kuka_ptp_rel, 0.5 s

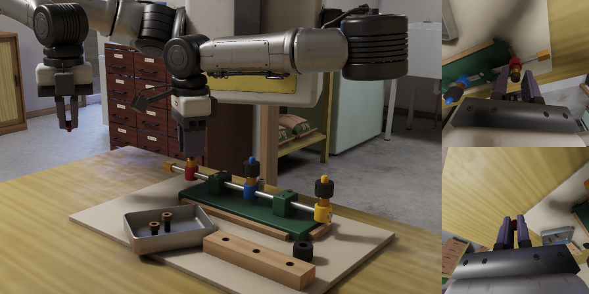R joints 124 58 -123 126 -78 78 -146, 413 -274 156, 0 0 -100, -45 89 0, 10. L joints 94 9 -95 116 -89 84 49, 349 -58 100, 0 0 -100, -85 -53 0, 27. Torso joints 565. Base. Camera 1335 248 417, -93 -23 -29, -24 97 0

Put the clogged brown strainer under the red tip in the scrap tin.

R: GRIP(9.4)
L: PTP_REL {A1 0.53, A2 0.06, A3 0.62, A4 0.00, A5 0.77, A6 0.40, A7 -0.09}
L: GRIP(13.3)
